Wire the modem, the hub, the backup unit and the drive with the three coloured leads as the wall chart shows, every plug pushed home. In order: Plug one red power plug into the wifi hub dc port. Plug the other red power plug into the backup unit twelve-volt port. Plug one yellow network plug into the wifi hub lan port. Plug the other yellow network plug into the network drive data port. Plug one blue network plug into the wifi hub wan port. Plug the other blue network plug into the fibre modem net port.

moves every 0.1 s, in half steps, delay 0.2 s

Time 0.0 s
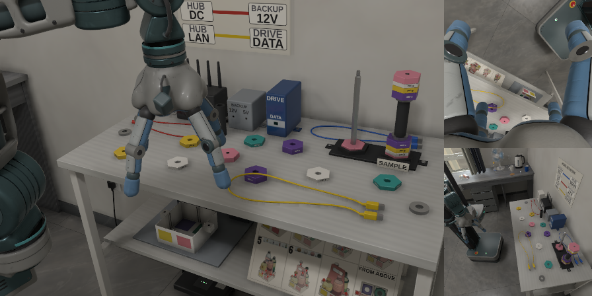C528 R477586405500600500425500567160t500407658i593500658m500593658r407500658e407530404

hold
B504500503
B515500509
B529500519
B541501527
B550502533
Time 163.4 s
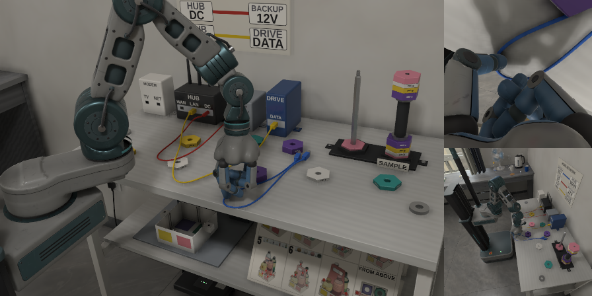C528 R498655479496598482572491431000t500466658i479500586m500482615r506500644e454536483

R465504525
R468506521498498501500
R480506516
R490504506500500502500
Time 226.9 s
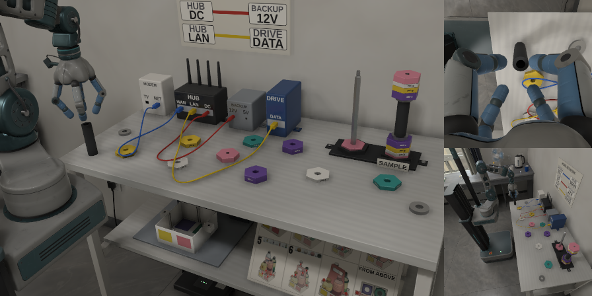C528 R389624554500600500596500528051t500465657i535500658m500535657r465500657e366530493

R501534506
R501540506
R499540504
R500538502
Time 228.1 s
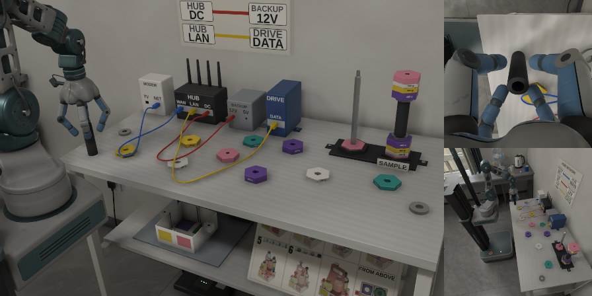C528 R389639556500600500596500528051t500465657i535500658m500535657r465500657e369530502

Rt500512500i488500500m500489500r511500500
Rt500512500i487500500m500488500r511500500
Rt500501500i498500499m500498500r502500500
Rt500509496i485500493m500486494r514500494
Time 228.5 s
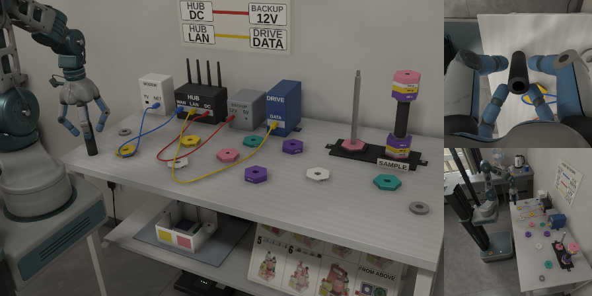C528 R389639556500600500596500528042t500470658i530500658m500531657r469500657e369530502

Rt500503500i497500500m500497500r504500500
Rt500510496i486500494m500486494r513500494
Rt500518491i472500484m500473485r527500485
Rt500525484i462500473m500462474r537500474
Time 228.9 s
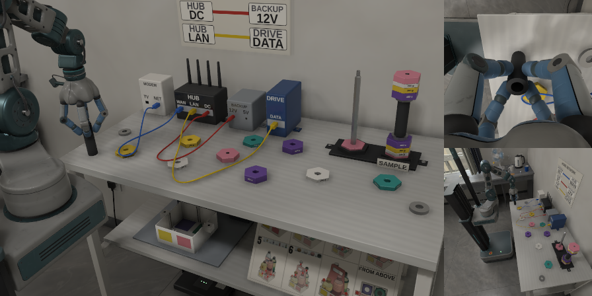C528 R389639556500600500596500528024t500478656i521500656m500522656r478500656e369530502

Rt500521487i467500477m500467478r532500479
Rt500519489i469500480m500469480r530500481
Rt500518490i470500481m500471481r529500482
hold
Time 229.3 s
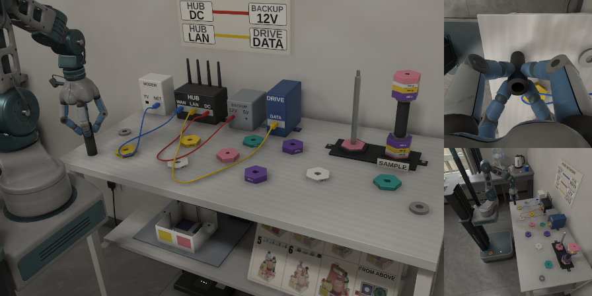C528 R389639556500600500596500528021t500480655i519500656m500520656r479500655e369530502

R502494500
R506466501
R512438503
R522432503
R535440508
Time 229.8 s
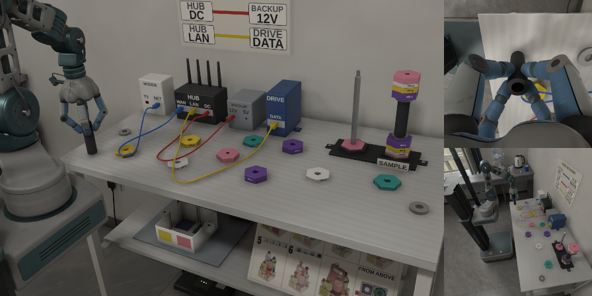C528 R390636556500600500596500528021t500480655i519500656m500520656r479500655e369530500

R551452512
R565464511
R579476515e528502529
R590484517
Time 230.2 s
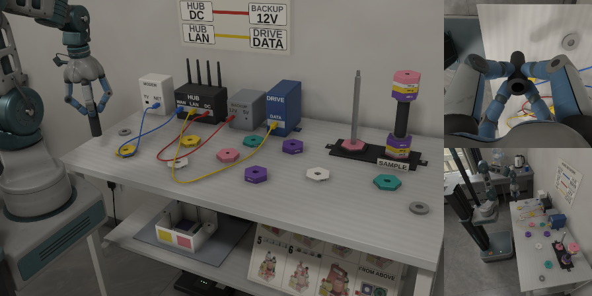C528 R399622558500600500596500528021t500480655i519500656m500520656r479500655e371530498

R599492517
R606494519
R606496519
R606496519
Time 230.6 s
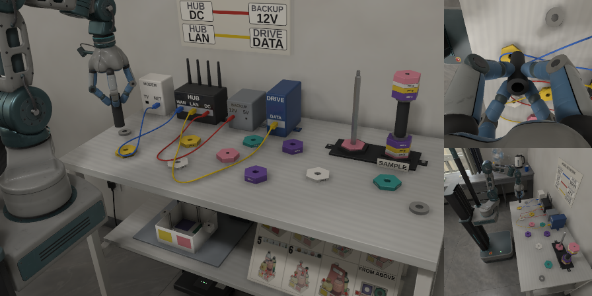C528 R416619561500600500596500528021t500480655i519500656m500520656r479500655e378531504

R606496519
R606496519
R604496521
R605494519
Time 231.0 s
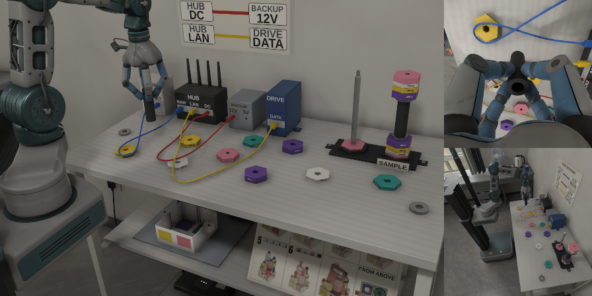C528 R439618566500600499596501528021t500480655i519500656m500520656r479500655e394533514

R606494519
R605496519
R598504519
R587512516
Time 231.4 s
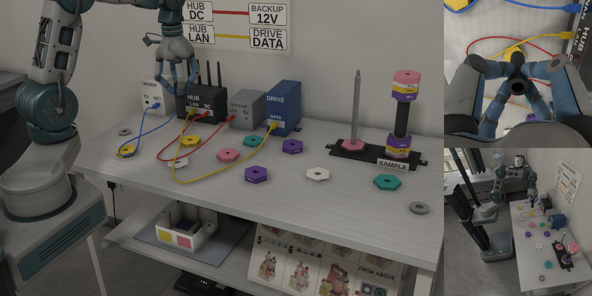C528 R462617570500600499596501528021t500480655i519500656m500520656r479500655e411537522

R562530515
R538546511
R519550509t500517491i470501480r529501482
R509548504
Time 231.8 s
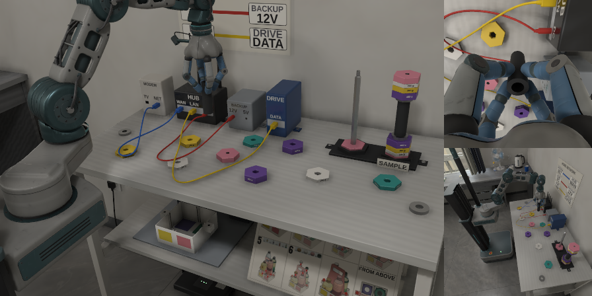C528 R480620574499600499596501528021t500480655i519500656m500520656r479500655e427544528

R502544500
R500540500
R498524500
R500506500
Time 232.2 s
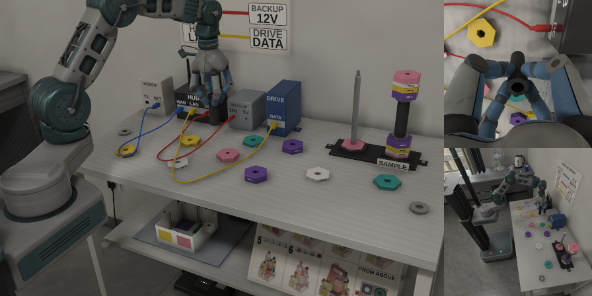C528 R483630575500600499596500528021t500480655i519500656m500520656r479500655e430548530

hold
hold
R500510500
R500520500
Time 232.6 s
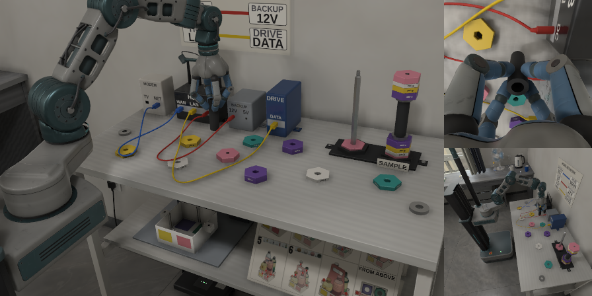C528 R483633576500600500596500528021t500480655i519500656m500520656r479500655e431548530

R500522500
R500518500
R500512500e497508503
R500508500i470501480r529501482
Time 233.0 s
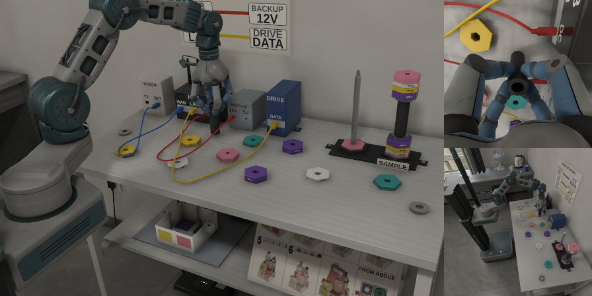C528 R483637576500600500596500528021t500480655i519500656m500520656r479500655e431549531

R498504500i470501480r529501482
Ri470501480r529501482
Ri470501480r529501482
Ri470501480r529501482
